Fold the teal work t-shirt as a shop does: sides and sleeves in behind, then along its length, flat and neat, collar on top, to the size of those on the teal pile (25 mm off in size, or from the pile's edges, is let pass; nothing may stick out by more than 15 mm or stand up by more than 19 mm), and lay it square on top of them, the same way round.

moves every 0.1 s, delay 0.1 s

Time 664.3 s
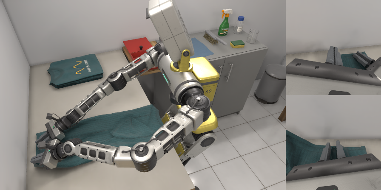C543 R369734411423537448443498582019e465692484 L383715377412547501501500600002e501678358

R502480508501500498500
R503474514502499496507e481480536
R503473521503498494500e482473539 L498500502
R503475526503498493510e486471539 L496500504
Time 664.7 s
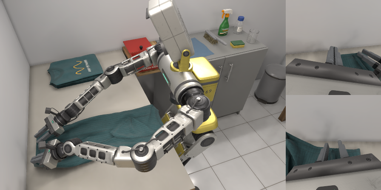C543 R370725416425542448443499582030e457685499 L383715377412547501501501600002e500678358

R504478530503498492500 L494499508500500501500
R504480532503498490511 L491499511499500502500
R504483534504498489500 L489501515499500503500
R505485535504499488513 L487503517499499503500
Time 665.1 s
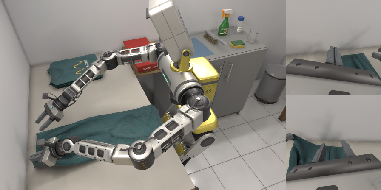C543 R372715429433553448441503580051e454674515 L380714381411545501501501600002e497680363

R506488533504500488500 L487505519499499502500
R506491528504500489504 L487507520499499502500
R505495518503500491500 L488509519499499503500
R503498510502500494500 L489511518499499502500
